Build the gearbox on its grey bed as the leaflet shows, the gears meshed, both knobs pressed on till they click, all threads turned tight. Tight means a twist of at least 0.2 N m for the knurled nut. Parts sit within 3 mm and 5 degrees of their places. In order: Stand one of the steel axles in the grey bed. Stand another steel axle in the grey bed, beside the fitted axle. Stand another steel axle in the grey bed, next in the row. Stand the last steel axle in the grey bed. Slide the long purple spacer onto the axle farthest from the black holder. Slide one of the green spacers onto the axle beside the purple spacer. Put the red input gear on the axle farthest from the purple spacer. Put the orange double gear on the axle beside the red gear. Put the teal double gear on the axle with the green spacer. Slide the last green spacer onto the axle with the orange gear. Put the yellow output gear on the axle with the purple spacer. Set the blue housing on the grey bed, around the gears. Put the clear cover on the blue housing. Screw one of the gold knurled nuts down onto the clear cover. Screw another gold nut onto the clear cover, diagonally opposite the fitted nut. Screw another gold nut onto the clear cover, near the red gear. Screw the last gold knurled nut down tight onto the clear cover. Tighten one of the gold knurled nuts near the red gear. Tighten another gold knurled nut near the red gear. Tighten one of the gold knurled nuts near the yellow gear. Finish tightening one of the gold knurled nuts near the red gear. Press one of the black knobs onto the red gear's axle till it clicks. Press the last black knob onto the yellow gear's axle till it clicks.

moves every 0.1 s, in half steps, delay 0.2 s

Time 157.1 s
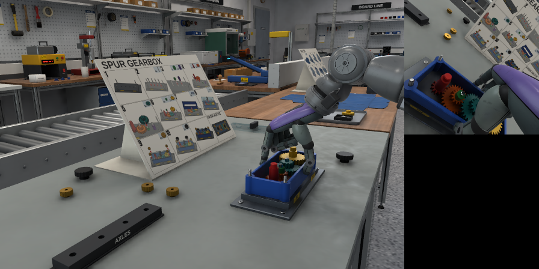C514 R540558413500600499416501554045t515503622i516593622m507532570r492529564l483531556e583514385

R503502500t499500500i500501500r500500499l500500499
Rt500499500r499500500l499500500
Rr499500500l500500501
Rt500499500i500499500r500501500l500500501
Rt500499500i500501500r501500500l501500500
Rt500494500i500505499m500500503r500500502l501500502
Rt500491500i500508498m500502509r500500503l500500505
Rt500493500i500507498m500501511r500499506l500500509
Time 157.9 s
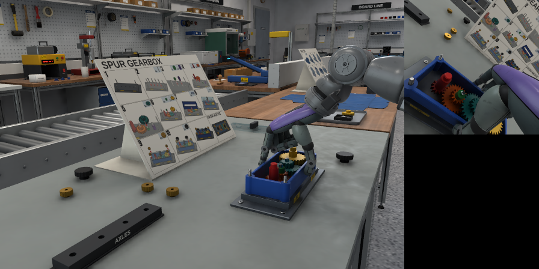C514 R540559413500600499416500554050t515500622i516596621m507532570r492529564l482531556e583515385

Ri500504499m500502511r499501509l500501510
Ri499500500m500503508l500501506
Rt500501500i500498501m500503505r499502505l500502504
Rm500502503l500501502
Rr500501502l500501502
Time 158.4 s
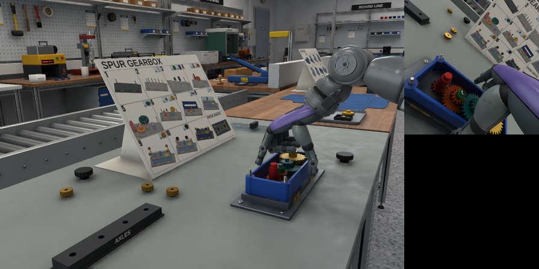C514 R540559413500600499416501554063t515492622i515603619m507535584r491530575l482532567e583515385

hold
R501494501l500500502
R501470501r500500501
R503448500
R501446499l501500501
R501458499
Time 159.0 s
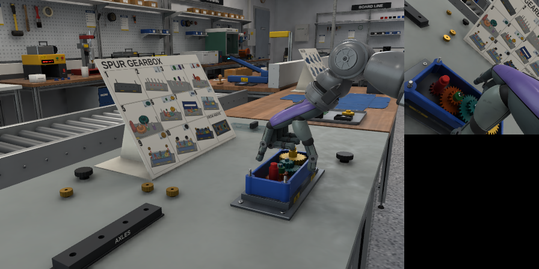C514 R540555414500600499416500554061t515493622i516601619m507536586r491531578l481532570e583513385

R501476501
hold
hold
hold
B504501500
B515503500
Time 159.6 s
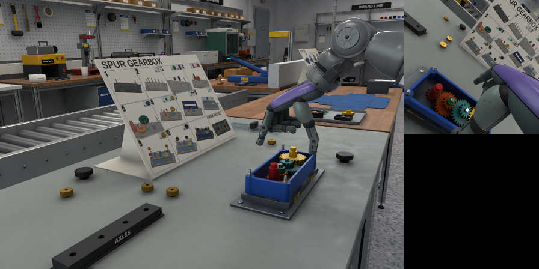C514 R540547413500600499416501554061t515493622i516601619m507536586r491531579l482532570e582506386

B530505500
B542507500
B550509500
B553510500
B551510501
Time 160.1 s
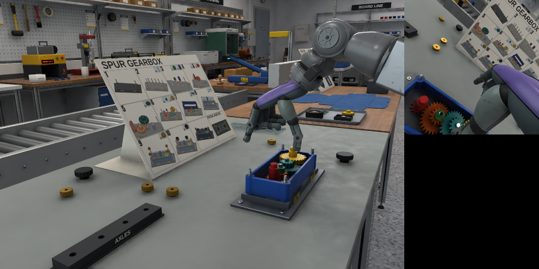C514 R532547421500600499416500554061t515493622i516601619m507536586r491531579l482532570e574506393

B545509501
B533506500
B520503500
hold
hold
